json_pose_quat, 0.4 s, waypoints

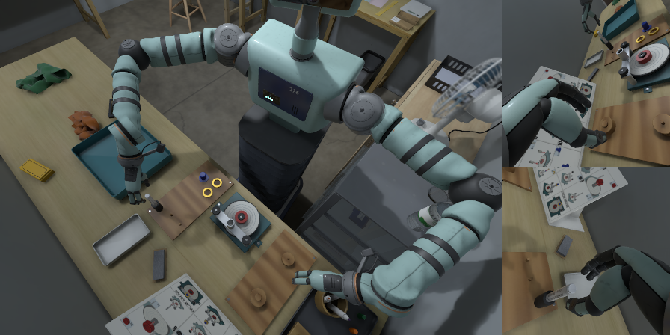R 565 -197 165, 0 0 -100, 87 50 0, 41, tips 13 12 104, 18 66 105, 3 66 105. L 486 344 198, 8 -15 -99, -50 85 -17, 41, tips 12 -12 105, 17 -66 105, 3 -66 105. Base. Camera 609 209 850, -41 -24 -88, -58 81 5
{"right": {"position": [0.565, -0.197, 0.165], "rotation": [0.000, -0.501, -0.866, 0.000], "gripper": 0.041, "thumb": [0.013, 0.012, 0.104], "index": [0.018, 0.066, 0.105], "middle": [0.003, 0.066, 0.105]}, "left": {"position": [0.486, 0.344, 0.198], "rotation": [0.021, -0.259, 0.962, -0.084], "gripper": 0.041, "thumb": [0.012, -0.012, 0.105], "index": [0.017, -0.066, 0.105], "middle": [0.003, -0.066, 0.105]}, "base": [0.000, 0.000, 0.000]}

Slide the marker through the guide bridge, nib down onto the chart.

{"right": {"position": [0.565, -0.197, 0.164], "gripper": 0.042, "middle": [0.004, 0.066, 0.105]}, "left": {"position": [0.486, 0.344, 0.196], "rotation": [0.021, -0.259, 0.962, -0.083], "gripper": 0.042, "thumb": [0.012, -0.012, 0.104], "index": [0.018, -0.067, 0.105]}}
